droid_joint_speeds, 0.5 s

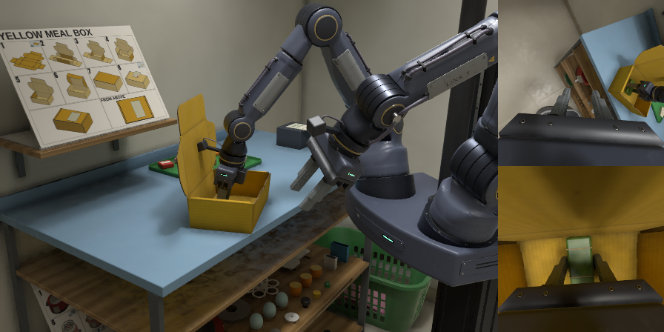R joints -29 44 -40 105 2 27 27, 500 -234 838, 18 -10 -98, -50 -87 0, 49. L joints 7 6 8 116 6 34 -3, 456 175 1015, 42 -38 -82, 0 -91 42, 40. Torso joints 484. Base. Camera 815 947 1346, -30 -90 -31, -95 31 1

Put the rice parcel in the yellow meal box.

[-0.22, -0.25, -0.16, -0.07, -0.11, 0.35, 0.05, 0.55, 0.00, 0.00, 0.00, 0.00, 0.00, 0.00, 0.00, 0.64, 0.000, 0.000, 0.000, 0.000]
